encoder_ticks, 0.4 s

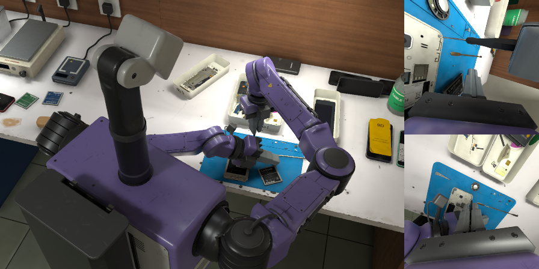R joints 85 15 95 78 47 113 -31, 534 -8 100, 0 0 -100, 84 -54 0, 7. L joints 27 21 124 106 8 49 87, 512 -94 33, 57 -67 -47, 23 -42 88, 0. Torso joints 613. Base. Camera -346 -445 1165, 54 39 -75, 58 -81 0
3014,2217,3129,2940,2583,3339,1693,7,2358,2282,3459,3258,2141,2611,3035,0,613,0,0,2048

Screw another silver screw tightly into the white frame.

3075,2218,3051,2935,2689,3268,1043,0,2359,2282,3459,3259,2141,2613,3035,0,612,0,0,2048
